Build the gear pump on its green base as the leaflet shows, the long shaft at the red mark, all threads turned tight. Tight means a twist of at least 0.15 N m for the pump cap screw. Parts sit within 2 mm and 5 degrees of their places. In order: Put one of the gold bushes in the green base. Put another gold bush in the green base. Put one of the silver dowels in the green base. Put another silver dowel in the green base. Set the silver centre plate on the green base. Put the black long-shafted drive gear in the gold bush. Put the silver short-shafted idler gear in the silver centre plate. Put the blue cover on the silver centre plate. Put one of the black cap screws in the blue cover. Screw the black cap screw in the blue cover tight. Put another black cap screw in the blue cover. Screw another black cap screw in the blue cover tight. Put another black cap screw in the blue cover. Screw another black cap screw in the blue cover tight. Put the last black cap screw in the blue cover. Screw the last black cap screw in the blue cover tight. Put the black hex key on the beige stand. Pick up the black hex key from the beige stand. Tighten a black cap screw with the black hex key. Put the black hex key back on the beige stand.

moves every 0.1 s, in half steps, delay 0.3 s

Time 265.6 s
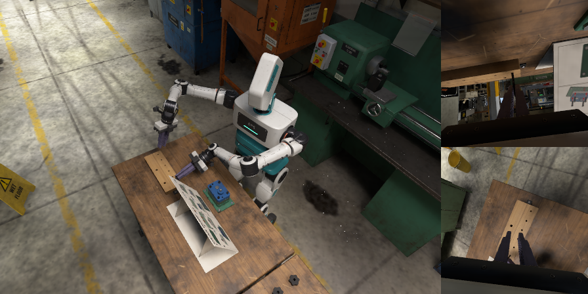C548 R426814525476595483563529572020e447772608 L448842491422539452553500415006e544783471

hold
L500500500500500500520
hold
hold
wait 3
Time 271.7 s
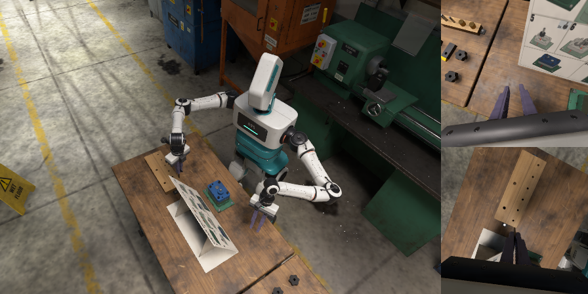C548 R455820487498600505558497582005e455768558 L553833413482594470414500551026e637788438

R559494488499396496500
R559498488500396494500
R559500486500396494500
R559500486499394496500
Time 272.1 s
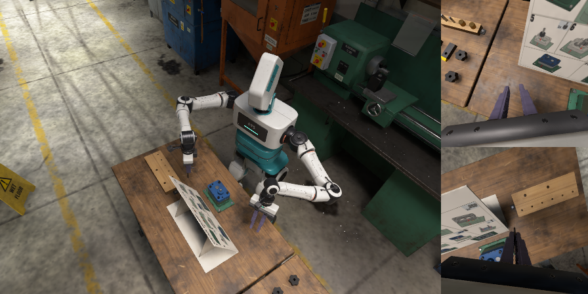C548 R469815484498600503481496598005e458762555 L553833413482594470414500551026e637788438

R557500487499396497500e516484482
R559502488499396497500e516486482
R557506487499398497500e516502478
R550514489499410497500
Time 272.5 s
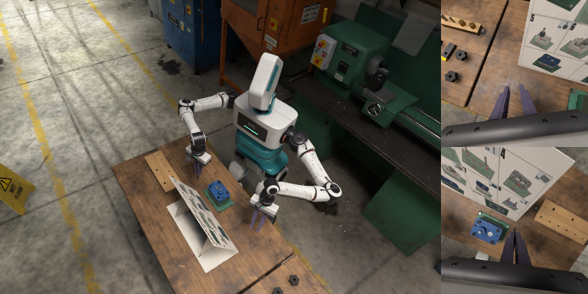C548 R482815481499600502415498553005e460763550 L553833413482594470414500551026e637788438

R541522490501426498500
R527526494501450498500
R514526496499474497500
R504518499498490499500
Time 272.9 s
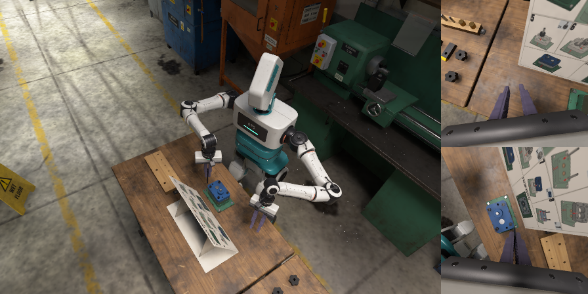C548 R494817479499600501401499483005e464762546 L553833413482594470414500551026e637788438

hold
hold
hold
R500504500
